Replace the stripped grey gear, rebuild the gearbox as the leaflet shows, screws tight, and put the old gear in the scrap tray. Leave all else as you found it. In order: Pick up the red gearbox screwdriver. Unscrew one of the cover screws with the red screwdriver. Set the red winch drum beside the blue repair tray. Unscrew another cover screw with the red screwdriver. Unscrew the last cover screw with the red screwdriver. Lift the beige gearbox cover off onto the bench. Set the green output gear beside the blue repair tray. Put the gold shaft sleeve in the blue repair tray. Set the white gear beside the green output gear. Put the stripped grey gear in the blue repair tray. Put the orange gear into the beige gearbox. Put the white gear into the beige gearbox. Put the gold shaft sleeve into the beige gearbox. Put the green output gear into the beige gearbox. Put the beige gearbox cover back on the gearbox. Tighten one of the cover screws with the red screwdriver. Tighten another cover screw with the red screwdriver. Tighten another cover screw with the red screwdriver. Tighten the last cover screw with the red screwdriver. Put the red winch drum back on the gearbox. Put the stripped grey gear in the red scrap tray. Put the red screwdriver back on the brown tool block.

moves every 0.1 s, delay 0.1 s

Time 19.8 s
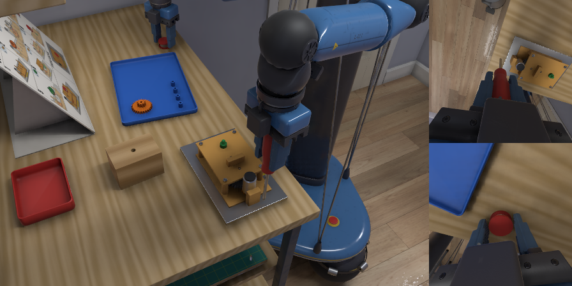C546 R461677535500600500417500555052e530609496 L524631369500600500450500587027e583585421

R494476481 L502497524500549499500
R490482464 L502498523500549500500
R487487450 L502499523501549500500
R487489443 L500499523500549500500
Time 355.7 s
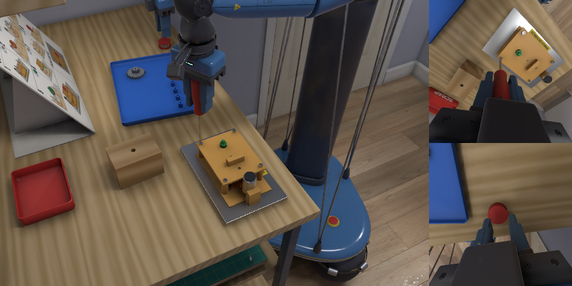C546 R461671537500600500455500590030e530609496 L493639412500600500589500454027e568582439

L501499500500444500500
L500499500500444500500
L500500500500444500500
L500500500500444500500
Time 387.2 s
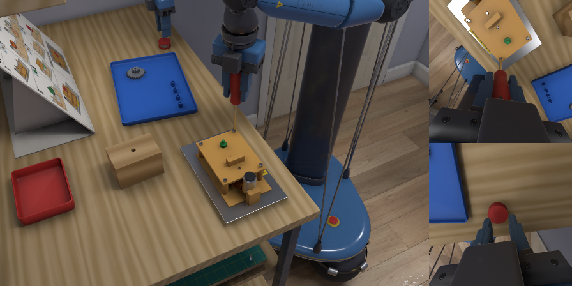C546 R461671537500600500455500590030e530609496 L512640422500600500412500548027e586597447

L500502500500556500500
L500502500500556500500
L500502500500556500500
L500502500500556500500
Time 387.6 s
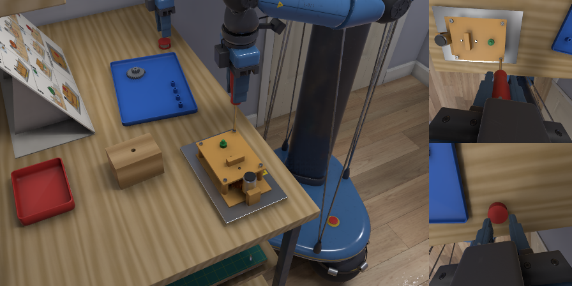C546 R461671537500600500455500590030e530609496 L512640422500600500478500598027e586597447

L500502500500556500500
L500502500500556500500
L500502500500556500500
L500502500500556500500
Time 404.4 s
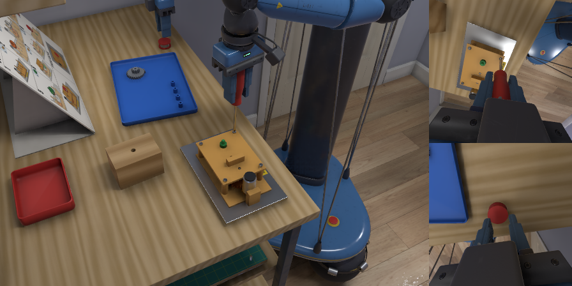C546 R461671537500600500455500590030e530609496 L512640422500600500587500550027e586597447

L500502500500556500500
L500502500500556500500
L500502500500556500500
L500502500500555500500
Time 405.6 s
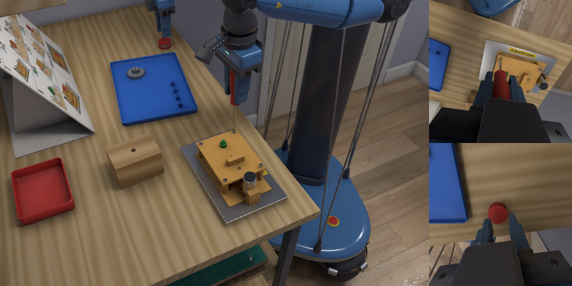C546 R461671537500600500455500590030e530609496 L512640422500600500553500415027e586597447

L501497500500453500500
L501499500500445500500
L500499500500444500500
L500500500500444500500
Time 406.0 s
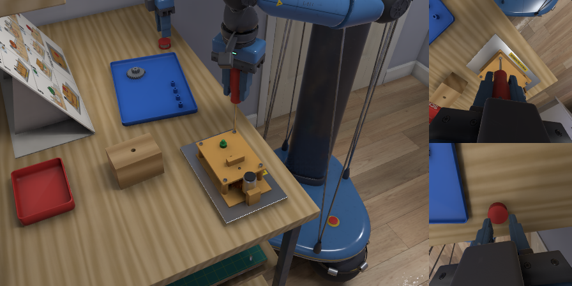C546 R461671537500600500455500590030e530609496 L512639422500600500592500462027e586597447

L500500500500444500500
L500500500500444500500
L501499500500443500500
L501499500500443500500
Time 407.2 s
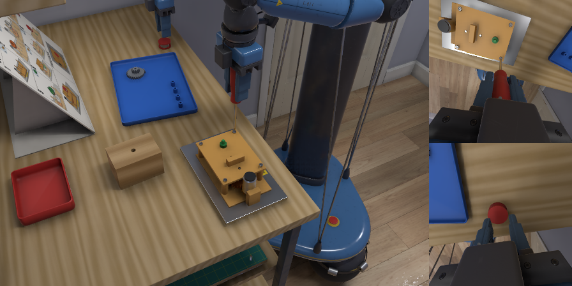C546 R461671537500600500455500590030e530609496 L512639422500600500439500579027e586597447

L500500500500443500500
L500500500500443501500
L500500500500444501500
L500502500500444500500
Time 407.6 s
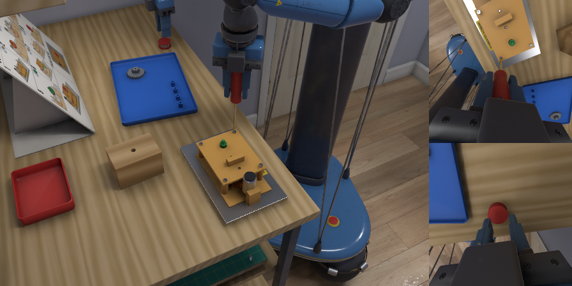C546 R461671537500600500455500590030e530609496 L512639422500600500400500504027e586597447

L500504500500448500500
L500504500500471500500
L500503500500497500500
L500503500500511500500
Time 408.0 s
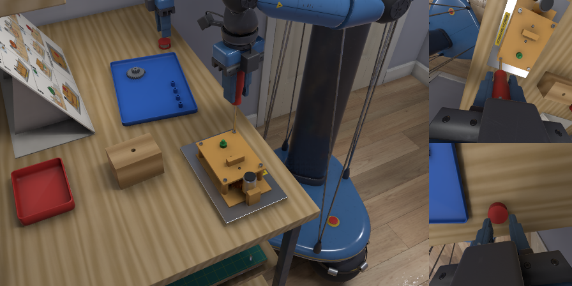C546 R461671537500600500455500590030e530609496 L512640422500600500421500439027e586597447

L500503500500519500500
L500502500500534500500
L501502500500548500500
L501502500500554500500
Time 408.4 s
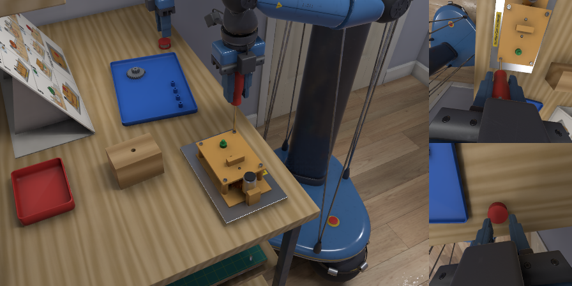C546 R461671537500600500455500590030e530609496 L512641422500600500406500467027e586597447

L501502500500555500500
L500502500500555500500
L500502500500556500500
L500502500500555500500
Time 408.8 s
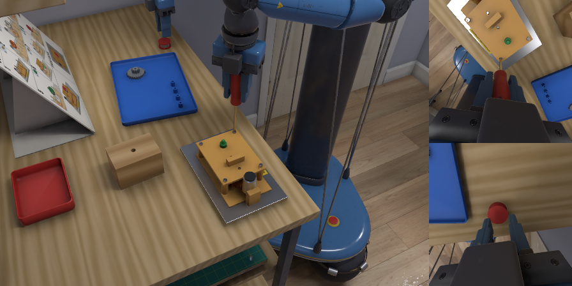C546 R461671537500600500455500590030e530609496 L512641422500600500412500547027e586597447

L500502500500555500500
L500502500500555500500
L500502500500555500500
L500502500500556500500
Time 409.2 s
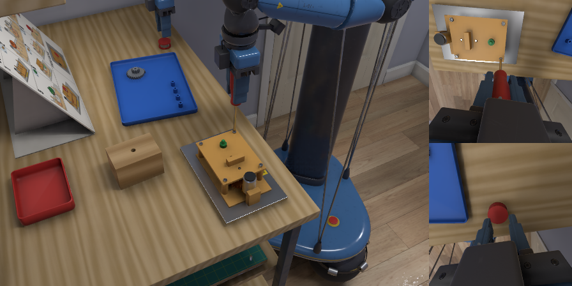C546 R461671537500600500455500590030e530609496 L512641422500600500476500597027e586597447

L500502500500556500500
L500502500500555500500
L500502500500551500500
L500502500500532500500
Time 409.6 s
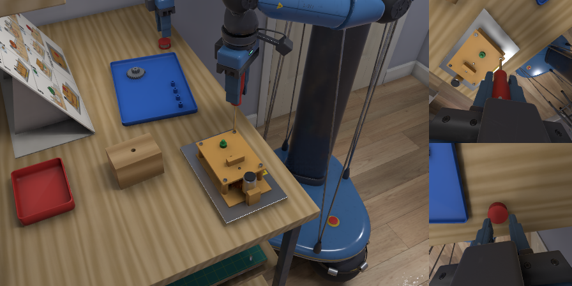C546 R461671537500600500455500590030e530609496 L512641422500600500556500583027e586597447

L500502500500512500500
hold
hold
L500502500500520500500
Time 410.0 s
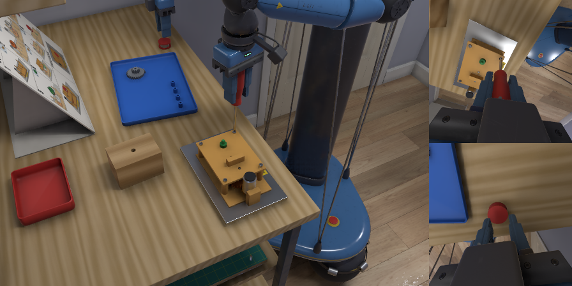C546 R461671537500600500455500590030e530609496 L512641422500600500577500564027e586597447

L500502500500539500500
L500502500500546500500
L500502500500547500500
L500502500500547500500
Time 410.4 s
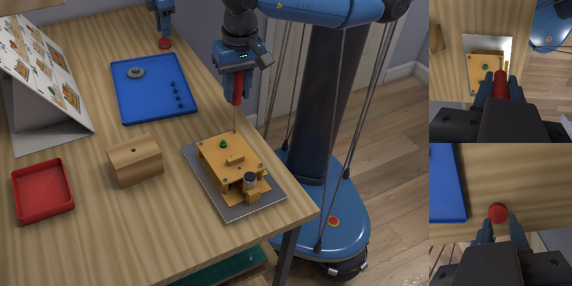C546 R461671537500600500455500590030e530609496 L512641422500600500597500524027e586597447

L500502500500544500500
L500502500500528500500
hold
hold
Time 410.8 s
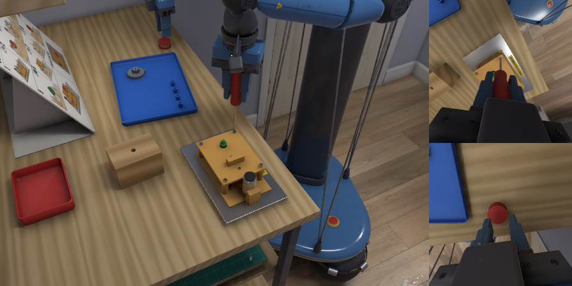C546 R461671537500600500455500590030e530609496 L512641422500600500595500470027e586597447

hold
L500501500500496500500
L501499500500489500500
L501494500500491500500
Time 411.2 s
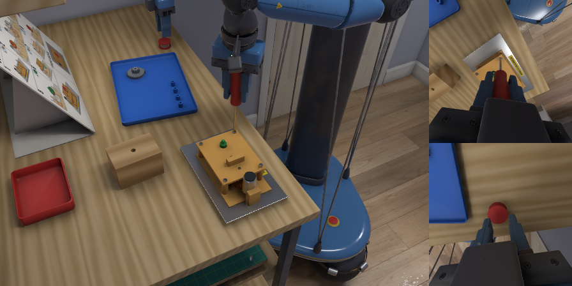C546 R461671537500600500455500590030e530609496 L512641422500600500596500471027e586597447

L500489500500493500500
L500491499500475500500
L502497497500454500500
L504499494500445500500
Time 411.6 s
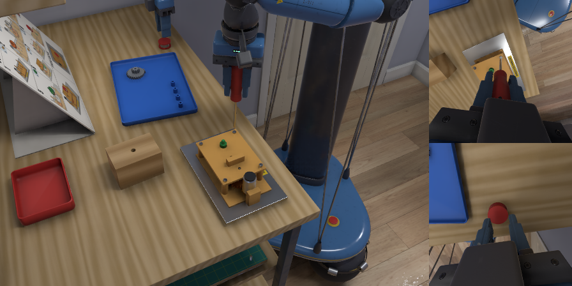C546 R461671537500600500455500590030e530609496 L512638422500600500600500496027e586597447

L505499492500444500500
L506500489500443500500
L506500487500443500500
L507500486500443500500
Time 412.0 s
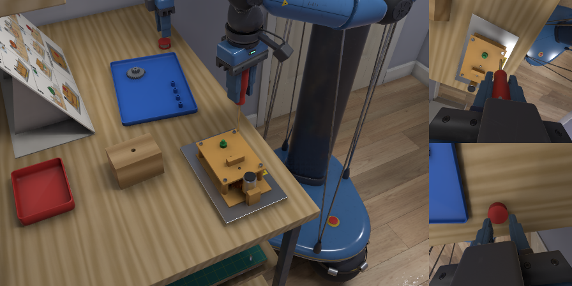C546 R461671537500600500455500590030e530609496 L514637418500600500568500573027e587597446

L508499485500443500500
L508499484500444500500
L509499483500444500500
L509500483500443500500
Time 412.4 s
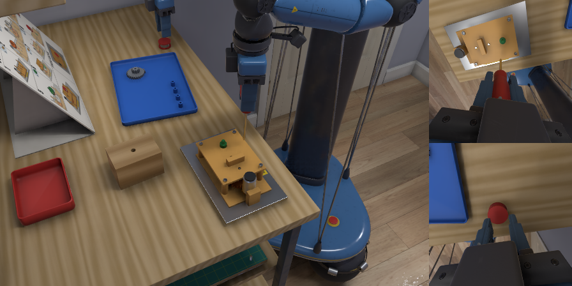C546 R461671537500600500455500590030e530609496 L517637411500600500487500599027e588597443

L509500483500443500500
L508500484500444500500
L507499484500443500500
L507499485500443500500
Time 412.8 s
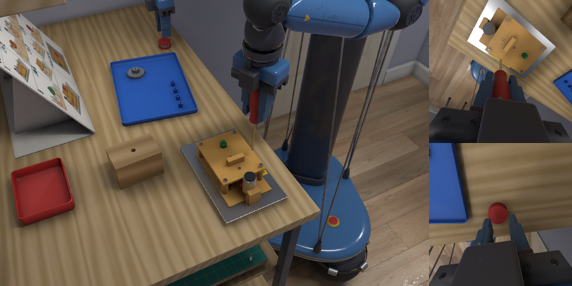C546 R461671537500600500455500590030e530609496 L521638404500600500415500553027e590597440

L507499487500443500500
L506500489500444500500
L504500491499444500500
L503499494499443500500
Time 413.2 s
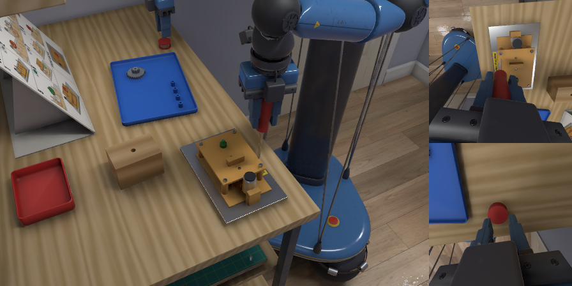C546 R461671537500600500455500590030e530609496 L524638398500600500405500469027e591597438

L502499496500443500500
L501501498500444500500
L500503499500444500500
L500504500500443500500
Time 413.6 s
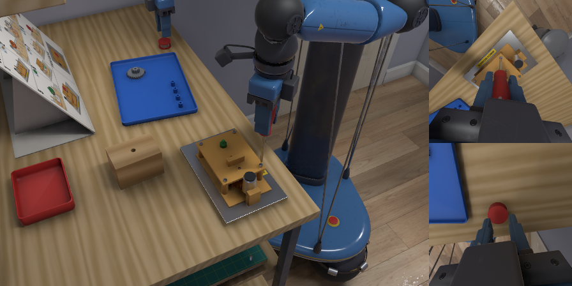C546 R461671537500600500455500590030e530609496 L525638396500600500463500407027e591597437

L501505500500448500500
L501504500500477500500
L500503500500510500500
L500503501500535500500
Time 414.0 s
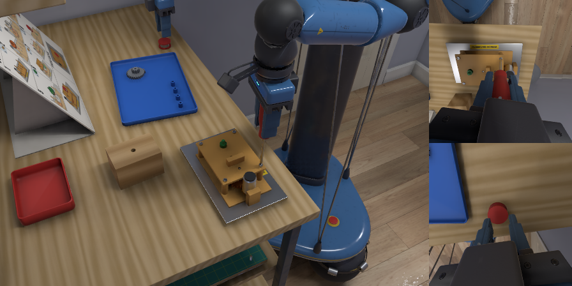C546 R461671537500600500455500590030e530609496 L525639395500600500527500404027e591597437

L500503501500551500500
L500503500500557500500
L500503500500558500500
L501502500500557500500
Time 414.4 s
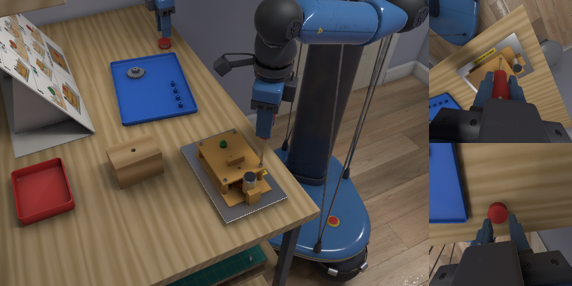C546 R461671537500600500455500590030e530609496 L525640396500600500461500408027e591597438

L501502500500557500500
L500502500500558500500
L500502500500558500500
L500502500500558500500
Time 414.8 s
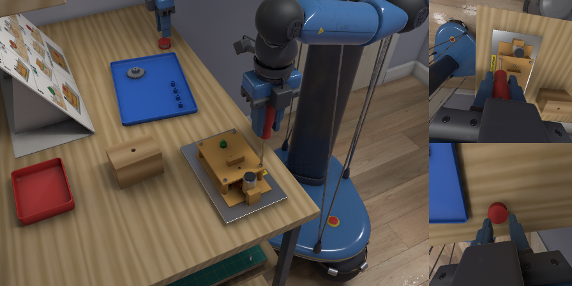C546 R461671537500600500455500590030e530609496 L525640396500600500404500471027e591597438

L500502500500557499500
L500502500500557499500
L501502500500558500500
L501502500500558500500
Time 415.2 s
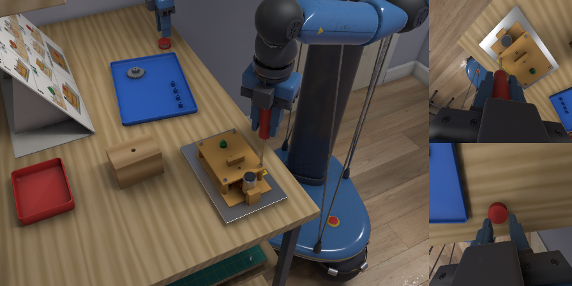C546 R461671537500600500455500590030e530609496 L525640396500600499416500554027e591597438

L500502500500558500500
L500502500500557499500
L500502500500557499500
L500502500500558500500
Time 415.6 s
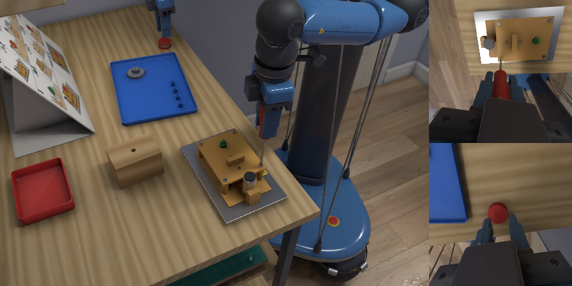C546 R461671537500600500455500590030e530609496 L525640396500600500488500599027e591597438

L501502500500558500500
L500502500500558500500
L500502500500557499500
L500502500500557499500
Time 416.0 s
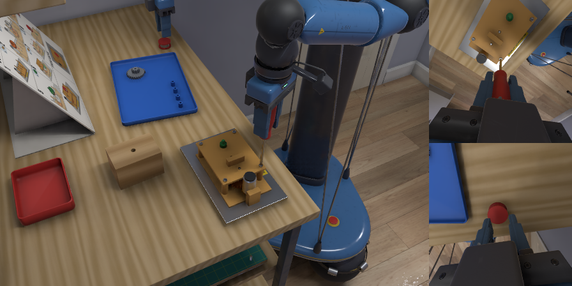C546 R461671537500600500455500590030e530609496 L525640396500600500569501573027e592597438

L500502500500558500500
L500502500500558500500
L500502500500557500500
L500502500500557500500
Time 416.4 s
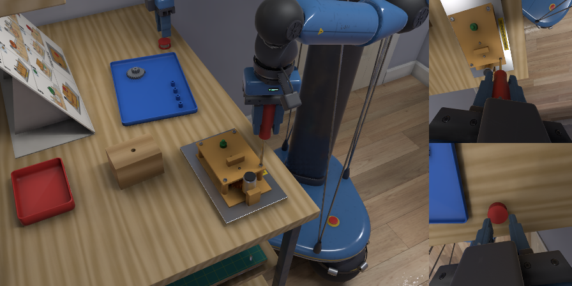C546 R461671537500600500455500590030e530609496 L525640396500600500600500494027e591597438

L500502500500554500500
L500502500500534500500
hold
hold
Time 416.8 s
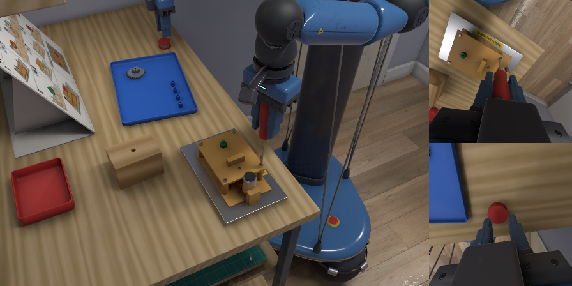C546 R461671537500600500455500590030e530609496 L525640396500600500571500430027e591597438

hold
hold
L500498500500498500500
L500495500500491500500
L500495500500472500500
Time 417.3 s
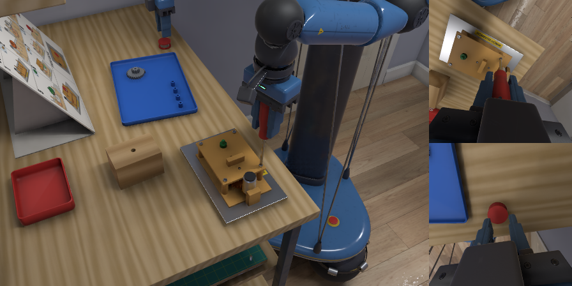C546 R461671537500600500455500590030e530609496 L525640396500600500571500430027e591597438

L500497500500453500500
L501498500500446500500
L501499500500444500500
L500500500500443500500
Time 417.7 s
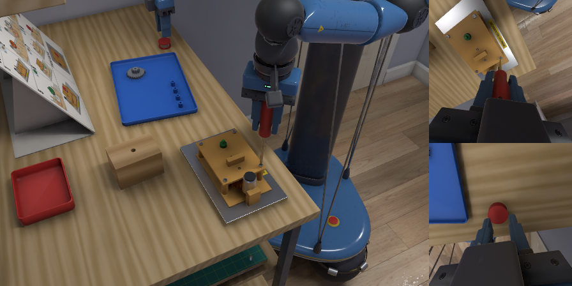C546 R461671537500600500455500590030e530609496 L525638395500600500599500484027e591597437

L500500500500444500500
L500500500500444500500
L501500500500443500500
L501499501500443500500
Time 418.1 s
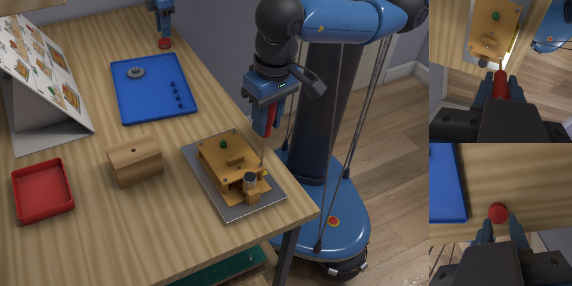C546 R461671537500600500455500590030e530609496 L525638395500600500576500565027e591597437

L500499501500444500500
L500500500500444500500
L500500500500444500500
L500499500500443501500
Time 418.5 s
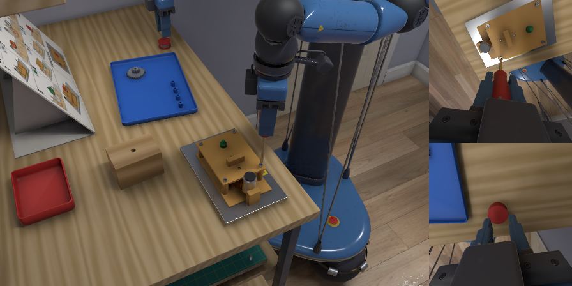C546 R461671537500600500455500590030e530609496 L525638396501600500498500600027e591597437

L500499500500443501500
L500500501500443500500
L500500501500444500500
L500499500500444500500
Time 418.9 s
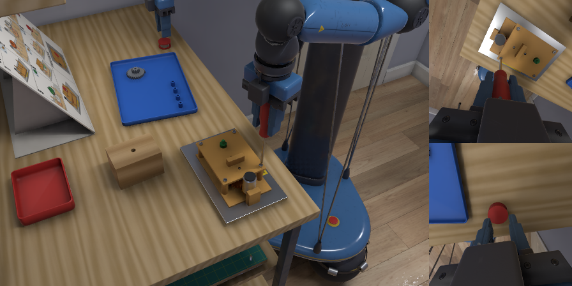C546 R461671537500600500455500590030e530609496 L525638396500600500422500562027e591597438

L500500500500443500500
L500500500500443500500
L500500500500444501500
L500502500500444501500
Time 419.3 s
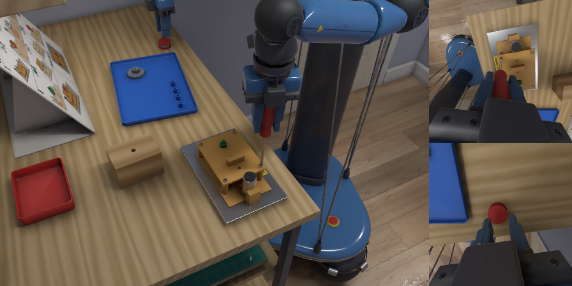C546 R461671537500600500455500590030e530609496 L525638396501600500402501479027e591597437

L500504500500448500500
L500504500500471500500
L500503500500497500500
L500502500500511500500
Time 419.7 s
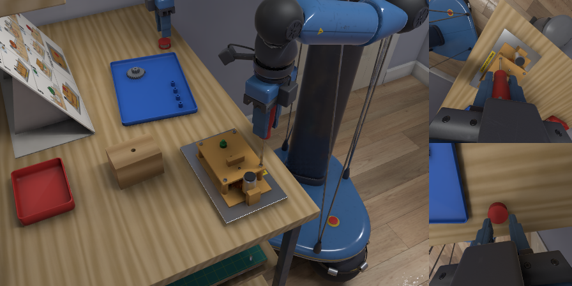C546 R461671537500600500455500590030e530609496 L525640396500600500437500422027e591597438

L500502500500519500500
L500502500500534500500
L500502500500549500500
L500502500500555500500
